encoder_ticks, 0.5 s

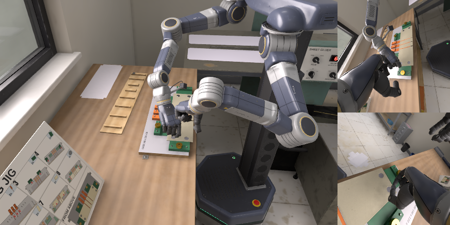R joints -8 75 -104 54 119 -45 -59, 430 181 856, -1 0 -100, -26 97 1, 4, tips 18 33 107, 18 59 108, 7 45 63, -10 43 56, -22 41 52. L joints 80 58 -68 99 93 -97 -59, 391 299 996, 0 0 -100, -25 97 0, 25, tips 16 -19 107, 16 -74 108, 6 -44 74, -10 -40 66, -21 -39 59. Torso joints 621. Base. Camera 589 978 1578, -14 -79 -60, -99 17 1
1961,2898,861,2667,3406,1538,1371,4,18,33,107,18,59,108,7,45,63,-10,43,56,-22,41,52,2954,2703,1278,3178,3107,944,1372,25,16,-19,107,16,-74,108,6,-44,74,-10,-40,66,-21,-39,59,621,0,0,2048

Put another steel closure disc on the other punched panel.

1959,2881,864,2655,3400,1543,1358,0,18,37,104,20,52,105,7,45,64,-10,43,56,-21,41,52,2954,2703,1278,3178,3107,943,1372,25,16,-19,107,16,-75,107,6,-44,74,-10,-40,66,-21,-39,59,621,0,0,2048
